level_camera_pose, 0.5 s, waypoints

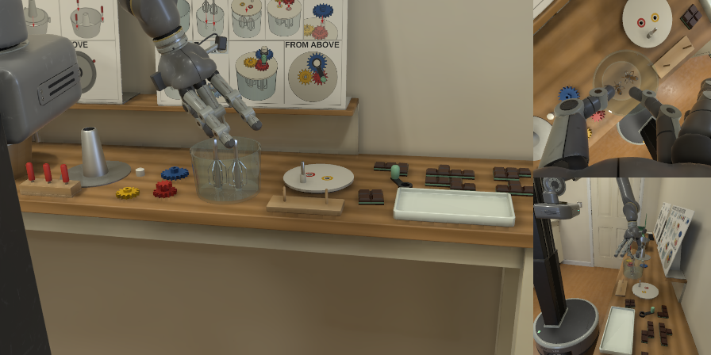R -121 389 1222, 34 94 9, 51 -10 -85, 23, tips 0 -24 176, 30 125 157, 0 22 178, -30 124 157. Camera 523, -2 38 93, 100 5 0
R470597555534594509551490415023t500500500i500500500m500500500r500500500

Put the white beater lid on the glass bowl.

R483592555529594516573489432024t500499500m500501500r500500501
